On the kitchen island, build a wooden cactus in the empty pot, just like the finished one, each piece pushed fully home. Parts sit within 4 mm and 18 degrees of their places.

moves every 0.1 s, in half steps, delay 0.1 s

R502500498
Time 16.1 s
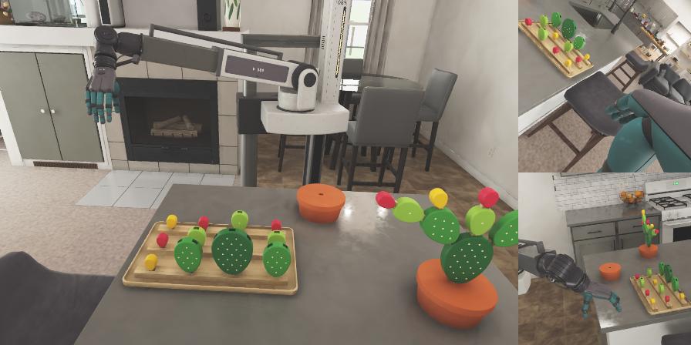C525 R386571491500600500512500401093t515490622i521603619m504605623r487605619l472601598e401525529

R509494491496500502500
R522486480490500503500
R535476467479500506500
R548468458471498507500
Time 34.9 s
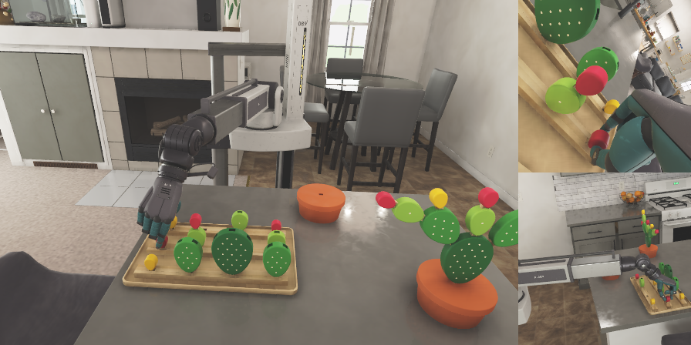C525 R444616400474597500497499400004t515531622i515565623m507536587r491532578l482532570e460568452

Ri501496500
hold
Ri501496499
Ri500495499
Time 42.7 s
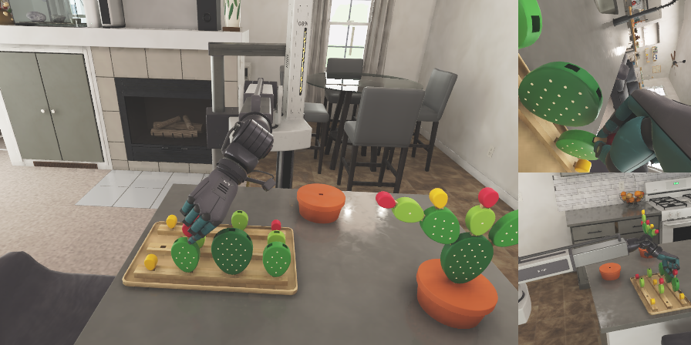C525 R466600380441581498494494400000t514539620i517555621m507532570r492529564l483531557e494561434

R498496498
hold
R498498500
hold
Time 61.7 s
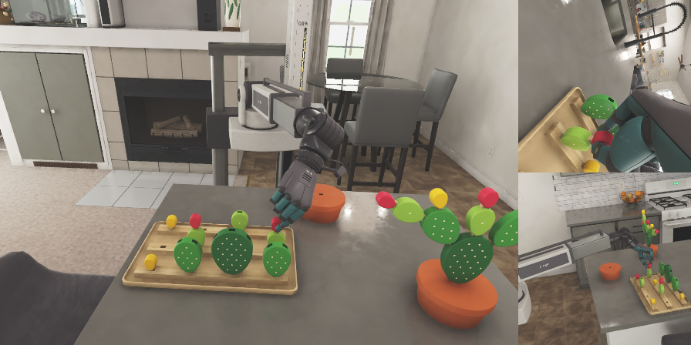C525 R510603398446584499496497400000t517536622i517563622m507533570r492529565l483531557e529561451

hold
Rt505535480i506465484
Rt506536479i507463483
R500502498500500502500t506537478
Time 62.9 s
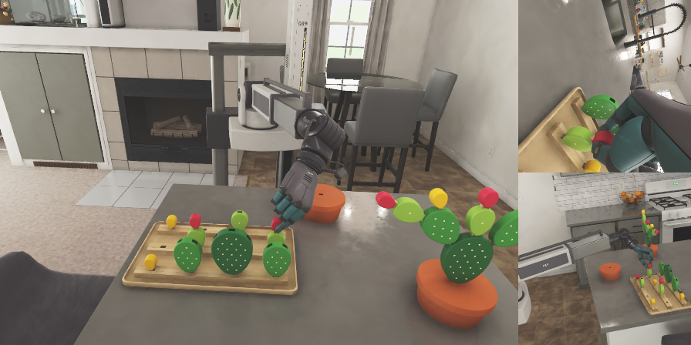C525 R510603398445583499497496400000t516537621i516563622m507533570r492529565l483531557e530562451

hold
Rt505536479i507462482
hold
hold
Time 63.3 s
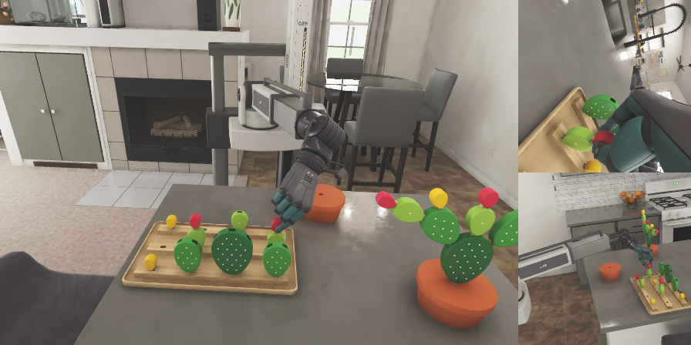C525 R510604398445583499496496400000t514537621i516563622m507533570r492529565l483531557e530563451

R496506498
R496496500
Rt510535479
R498498500
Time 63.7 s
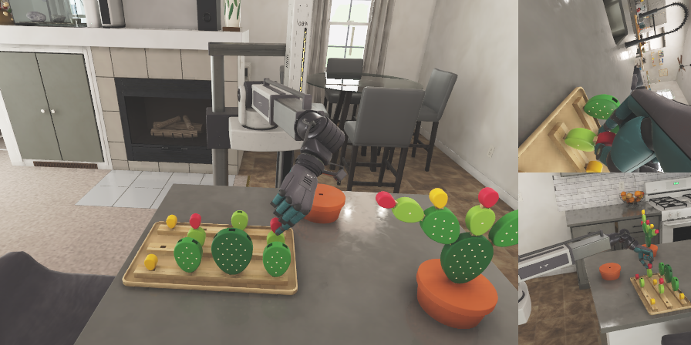C525 R510605398445583499496496400000t512537621i517563622m507533570r492529565l483531557e529563451

hold
hold
R498500498t508528486i504470489
Rt503510497i501490498r500500499
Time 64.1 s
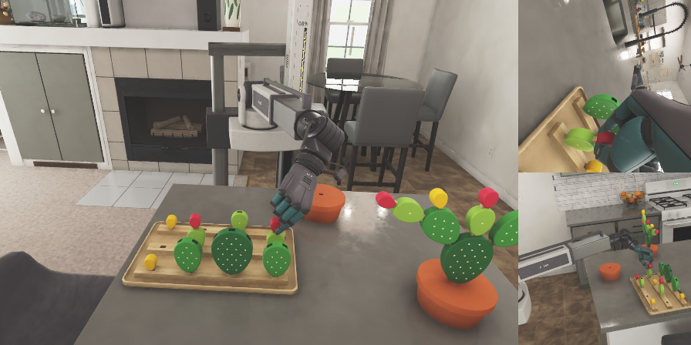C525 R510604398445583499496496400000t513537621i517563622m507533570r492529565l483531557e529563451

Rt499500500i500501500r500499500
R500498500t500500499r499500500
R502496500t500500499i500501500r500500499
R504492498i500501500r500500499
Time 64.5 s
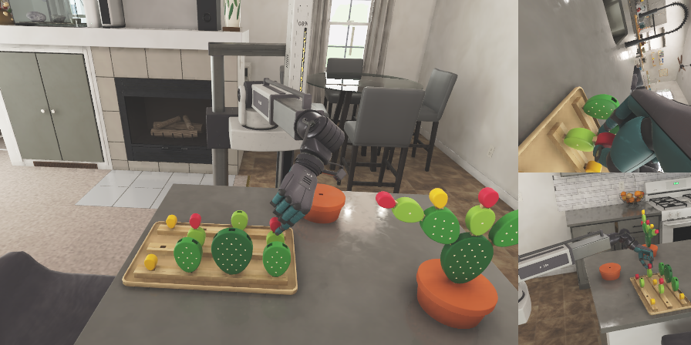C525 R510604398445583499496496400000t512534622i517565623m507533570r492529565l483531557e529562451

R510482499t501498499i500503500
R514472499t501492500i499507500m500500505r500500503l500500503
R508460501501500494500t502489500i499509500m500501504r499501505l499500505
R492456499501500486500t502492501i499505500m500502510r499501505l499501509
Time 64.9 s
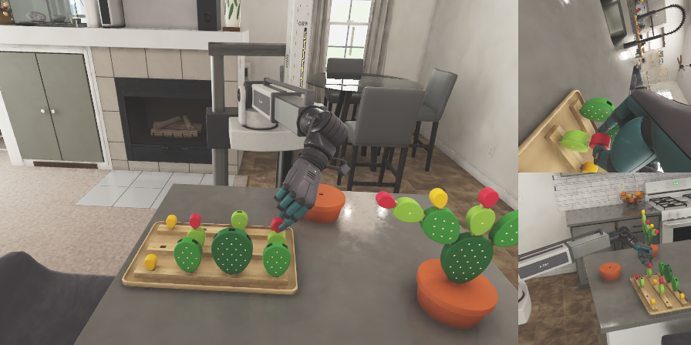C525 R513599398445584499496496400007t513529621i516570623m507532573r492529567l483531559e531557451

R452476500502500476500i499501500m500501506l499501506
R416502500503500468500i499498500m500500507r500501503
R403514501503500466500m500501506r500501503l500501502
R412516500501500470500r500501503l500501502
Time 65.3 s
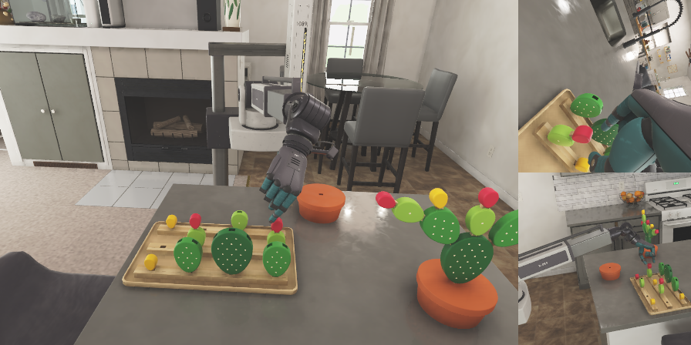C525 R499597398465594501496500400014t515523622i515572623m507534582r492530573l482532565e511552450

R440524498500500482500r500501503l500501502
R468532499501500492500m499501502r500501503l500500504
R488522499m499501502
R496508500m500501502l501500503
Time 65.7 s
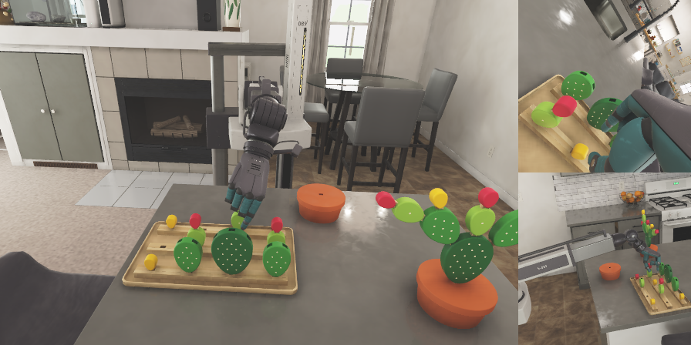C525 R491602398474596501496500400015t515523622i515572623m506535585r492531577l481533569e500555450

Rm500501501
hold
Rt500502500i500498500
R496514500498498500500t500505500i500494500
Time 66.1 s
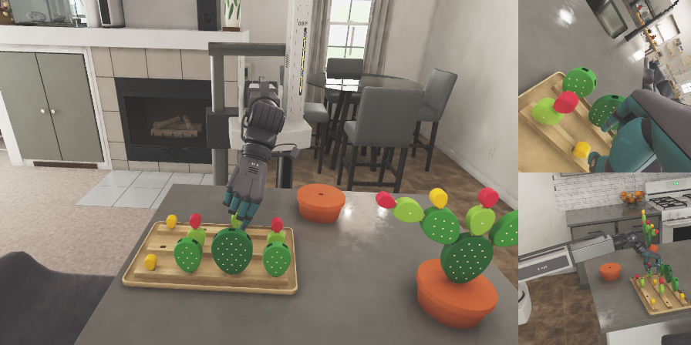C525 R490602398474596501496500400014t515524622i515570623m506536587r492532578l482532570e500555451

R492528501
R488542503498498498500t500504500i500494499
R486546501t500504500i500495499
R488542501498498500500t500504500i500497500
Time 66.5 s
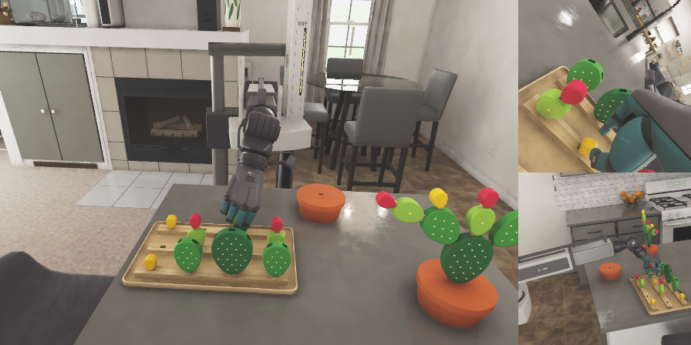C525 R488611399474597499497499400004t515530622i516563622m506536587r492532578l482532570e498563452

R490532499t500504500i500501500
R494518499t500504500i500501500
Rt500505500i500497500
Rt500499500i499502500
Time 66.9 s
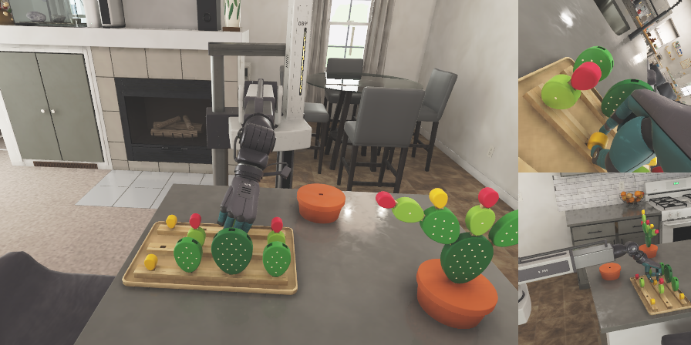C525 R487615399474597499498498400002t515533622i515564622m506536587r492532578l482532570e496567452

Rt501504498i501497499m500500499r500499499l500500499
Rt501509496i501491498m500498496r500499496l501499497
Rt502514495i502486497m500498496l501499496
Rm500498496r500499496l502499496
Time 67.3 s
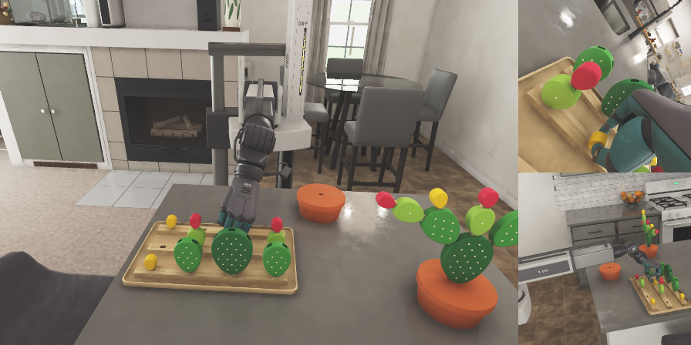C525 R487615399474597499498498400000t515535621i516563622m506535584r492531575l482532567e496567452

Rt501512496m500498496r500499496l502500496
Rm501499496r500499496l501500496
Ri502489497m501499496r500499496l501499496
Rm500499496r500499496l501499496
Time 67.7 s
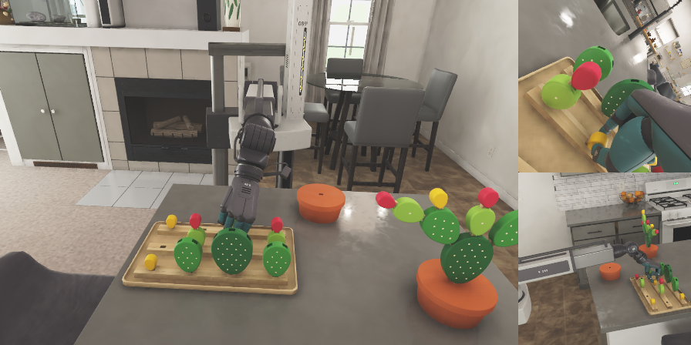C525 R487614399474597499498498400000t515535621i516563622m507533578r492530570l484531561e496567452

Rm500499496r500499496l501500496
Rm500499496r500499496
Rm500499496r500499496l500500498
R500498500
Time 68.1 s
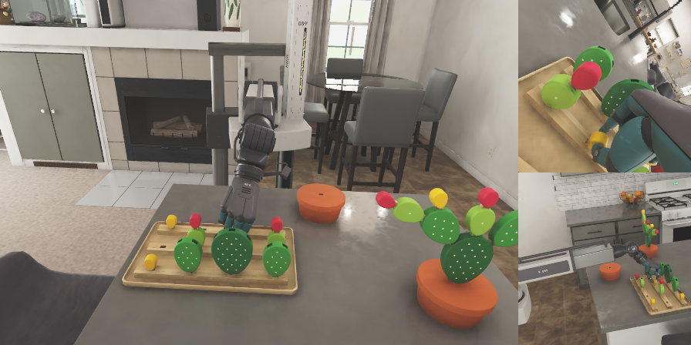C525 R487614399474597499498498400000t515535621i516563622m507532573r492528566l484531557e496567452

R500482500m500500497r500500497l500500499
R500462500
R499448508
R500438520
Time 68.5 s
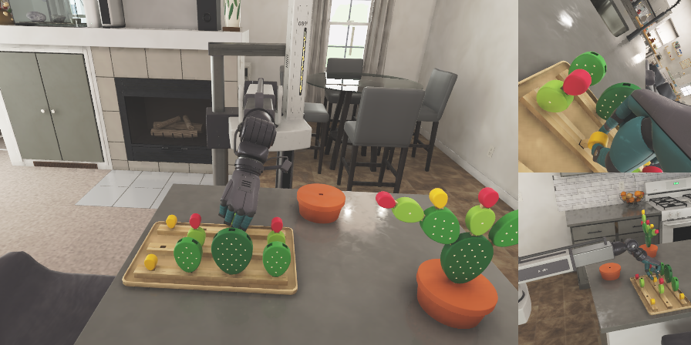C525 R487606400474597499498498400000t515535621i516563622m507532571r492528565l483531556e497560453

R502438544502502500500m500501499r499501498
R502438562504504500500
R502444566
R503454558502502500500
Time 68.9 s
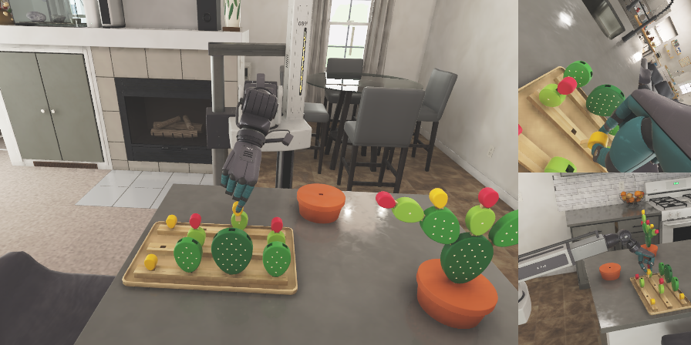C525 R488594411474597500496499400000t515535621i516563622m507533570r492529564l483531556e497549464

R502486540502502500500
R502514520
R500518504
hold
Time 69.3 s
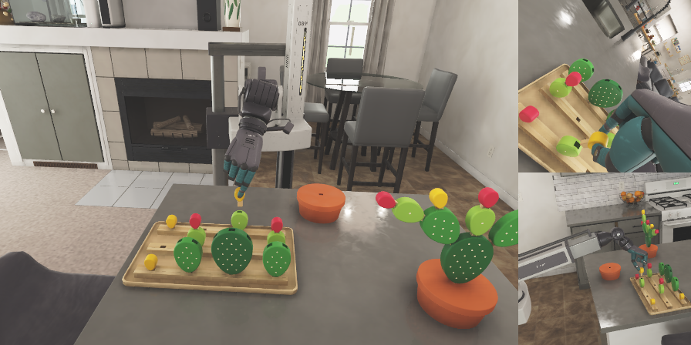C525 R488594417474597501495500400000t515535621i516563622m507533570r492529564l483531556e498549470

hold
R500500500
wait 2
R500502500498500502500
R500506500496502502500
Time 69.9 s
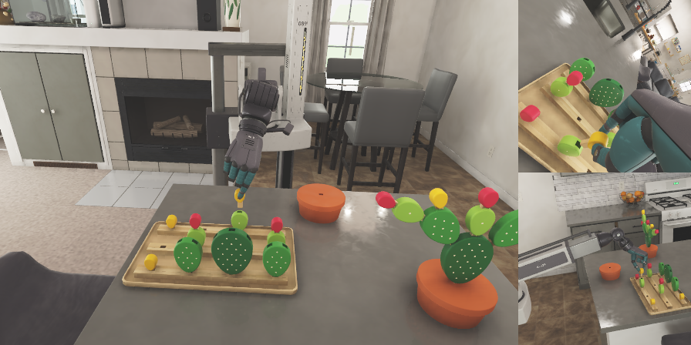C525 R488594417474597501495500400000t515535621i516563622m507533570r492529564l483531556e498549470

R500508500494502501500
R500508500494502503500
R500510500
R498510500t502512496
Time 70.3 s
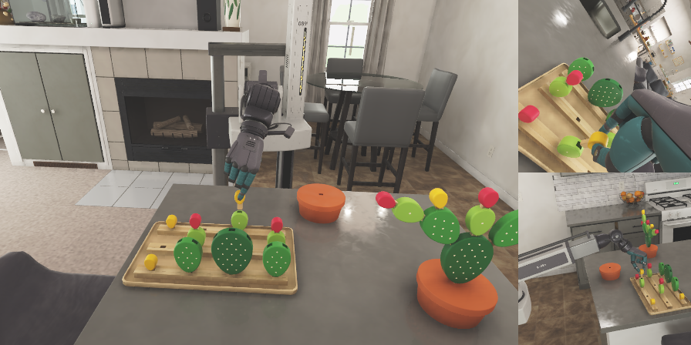C525 R488596418472596497494495400000t515535621i516563622m507533570r492529564l483531556e500552472

R498508500
R498506500
R498506498
R498506498
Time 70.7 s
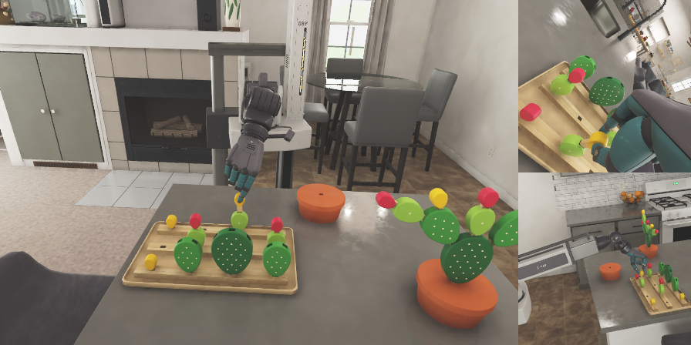C525 R488597418472596497494495400000t515535621i516563622m507533570r492529564l483531556e499553472

R500504498
hold
hold
hold
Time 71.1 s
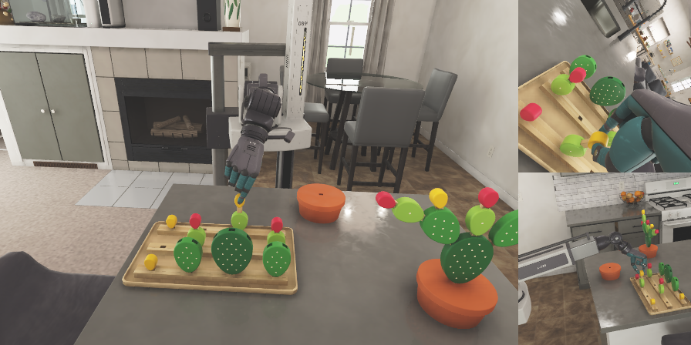C525 R488597418472596497494495400000t515535621i516563622m507533570r492529564l483531556e499553472

R498502498502500498500t503519492i502481494m500500501l501500502
R498504498t504525488i504474491
R498506498t504526488
R498508500t504525488i505473490m500500499l500500501
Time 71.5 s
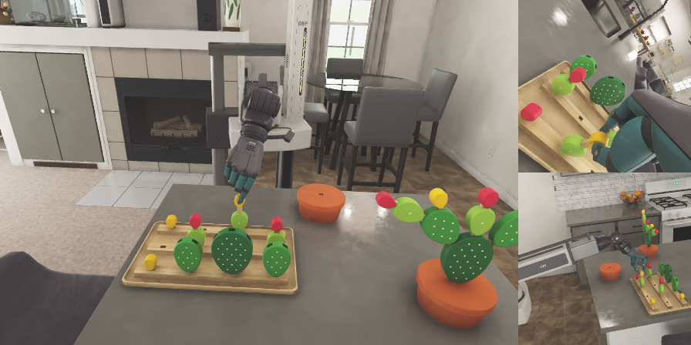C525 R488598417473596498494496400000t515536621i516563622m507533571r492529564l483531557e499553471

R498512500
R498514498
hold
hold
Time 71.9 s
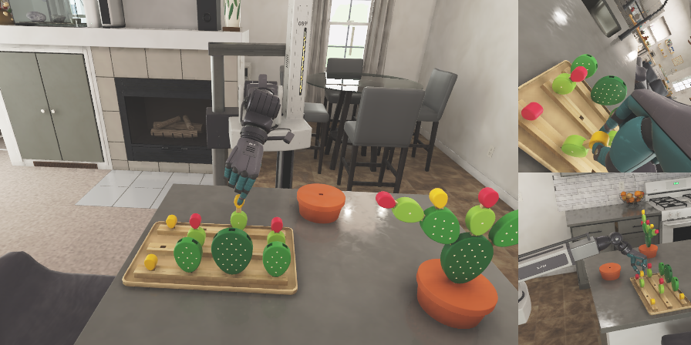C525 R488598418472596498494496400000t515536621i516563622m507533570r492529564l483531557e499554471

R494510499497498490500t505527486i506469488
R490510503494496481500t506530484i507467486
R492512503i507466485
R496516500i507465485
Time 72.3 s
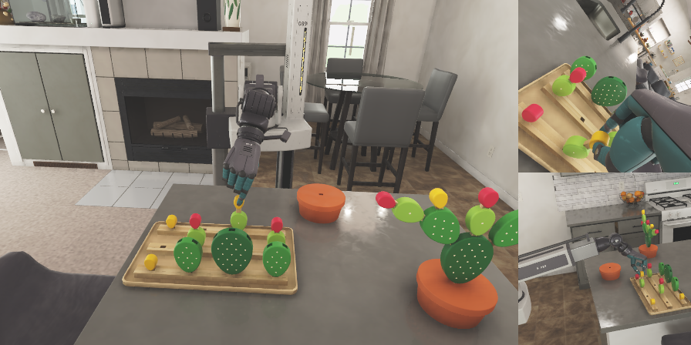C525 R487599418480598494495493400000t515537621i516563622m507533570r492529564l483531557e495555474

R500518496
R498518498
R498520498
R498524498
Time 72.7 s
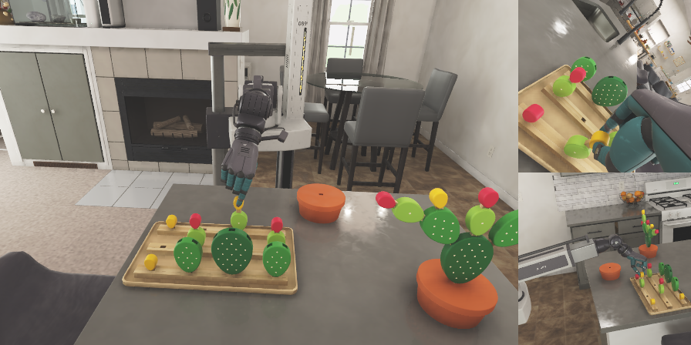C525 R487600418480598494495493400000t515537620i516563622m507533570r492529564l483531557e495556474

R500524498
R500522498
R498520498
hold
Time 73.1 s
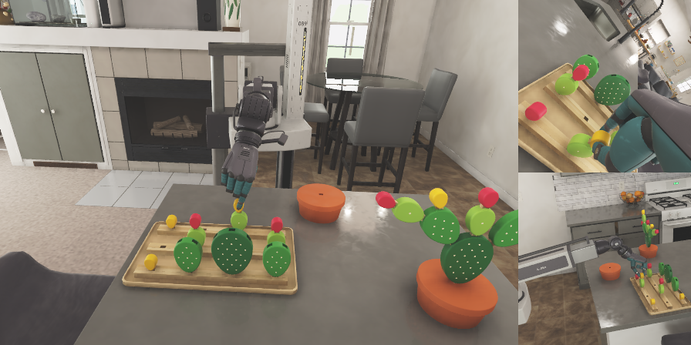C525 R487603418480598494495493400000t516537621i516563622m507533570r492529564l483531557e495558473

R498500500
R500498500
R500498498
hold
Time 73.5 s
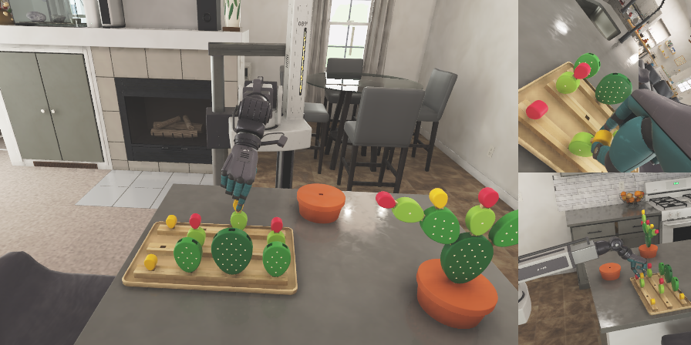C525 R487603418480598494495493400000t517536621i516563622m507533570r492529564l483531557e495558474

Rt503530484
hold
Rt502523489i505473490r500500499l501500500
R498502500t501508497i502491498l501500500
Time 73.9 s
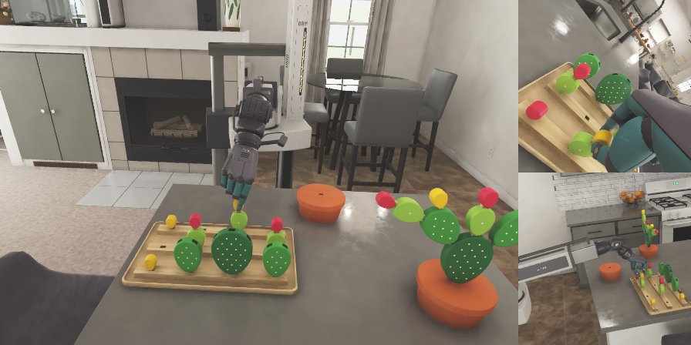C525 R487602418480598495495493400000t517536621i516563622m507533570r492529564l483531557e495558473

Rt501500500i500501500r499500500l500500501
Rt501500500r499500500l500500501
R500498498t500499500r500501500
R500496498i499500500r500500499
